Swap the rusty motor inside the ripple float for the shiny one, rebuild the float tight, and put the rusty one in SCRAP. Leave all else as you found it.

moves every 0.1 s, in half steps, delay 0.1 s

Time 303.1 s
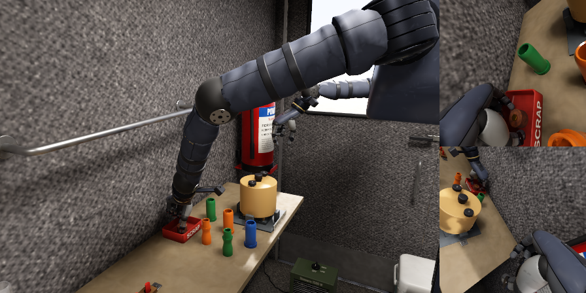C516 R562581548500600501400500498019t515523624i515570625m506543574r491540566l479539560e666526550 L469629475483598498516501401026t515481624i515424625m506457574r490459564l479461559e501520406

hold
Lr500501501
hold
L500496500
L500480500
L500460500
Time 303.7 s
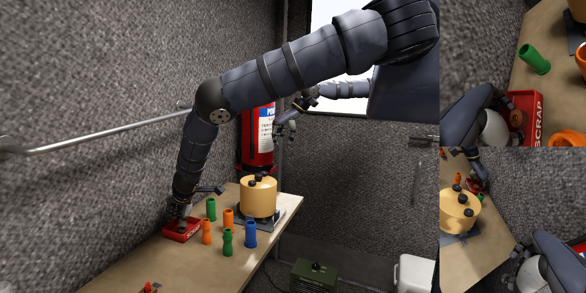C516 R562581548500600501400500498019t515523624i515570625m506543574r491540566l479539560e666526550 L469629475483598498516501401026t515481624i515424625m506457574r490460566l479461559e501520406

L499444498
L501434497
L509424490
R500500500 L520416480t500505500i500495500
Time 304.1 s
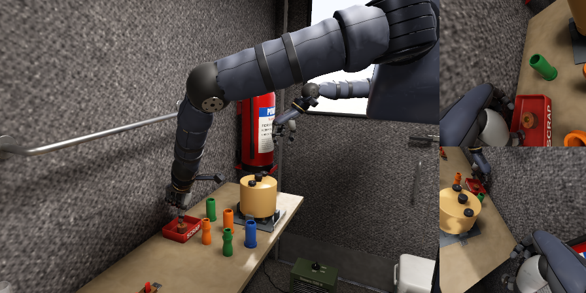C516 R562581548500600501400500498019t515523624i515570625m506543574r491540566l479539560e666526550 L469618475483598498516501401026t515481624i515424625m506457574r490460566l479461559e497512400

L534416466t500509500i500491500
L545422454
L551428447e498456420
L552432449e504458424
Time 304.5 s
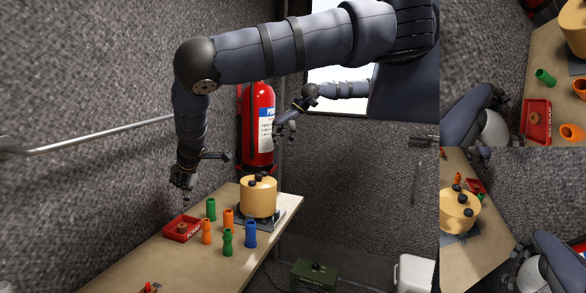C516 R562581548500600501400500498019t515523624i515570625m506543574r491540566l479539560e666527550 L475600468482598498516501401037t515489624i515417625m506457574r490460566l479461559e494502383

L550436452
L546440456
L536456464
L525470474
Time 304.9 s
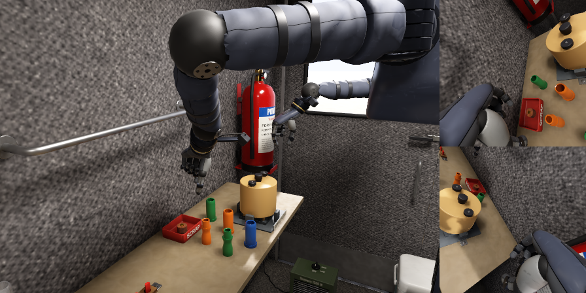C516 R562581548500600501400500498019t515523624i515570625m506543574r491540566l479539560e666527550 L486585457482598498516501401039t515490624i515416625m506457574r490460566l479461559e496494367

L513484489
hold
L500500500
hold
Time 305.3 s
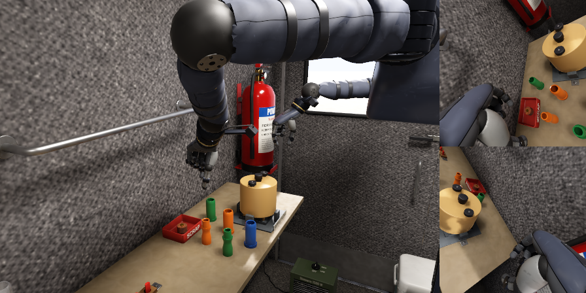C516 R562581548500600501400500498019t515523624i515570625m506543574r491540566l479539560e666527550 L489581454483598498516501401039t515490624i515416625m506457574r490460566l479461559e497492363

hold
hold
hold
hold
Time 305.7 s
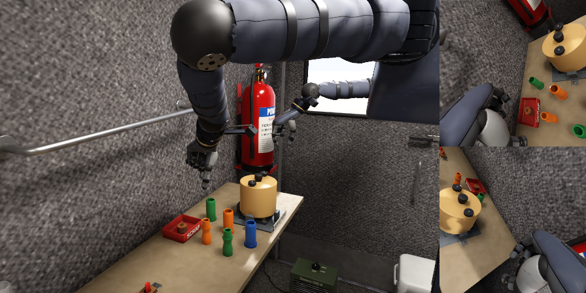C516 R562581548500600501400500498019t515523624i515570625m506543574r491540566l479539560e666527550 L489581454483598498516501401039t515490624i515416625m506457574r490460566l479461559e497492362

hold
hold
hold
hold
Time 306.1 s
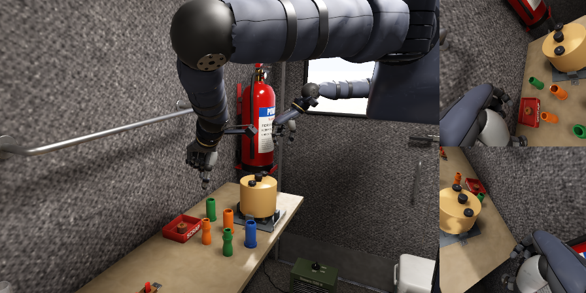C516 R562581548500600501400500498019t515523624i515570625m506543574r491540566l479539560e666527550 L489581454483598498516501401039t515490624i515416625m506457574r490460566l479461559e497492362

hold
hold
hold
hold
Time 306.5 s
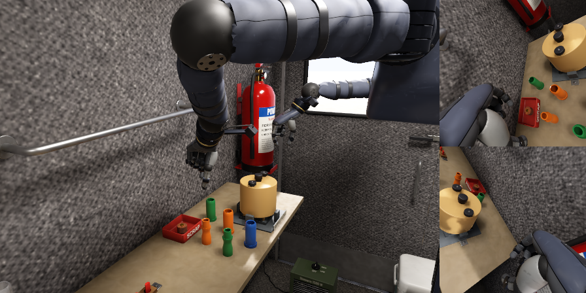C516 R562581548500600501400500498019t515523624i515570625m506543574r491540566l479539560e666527550 L489581454483598498516501401039t515490624i515416625m506457574r490460566l479461559e497492362

done
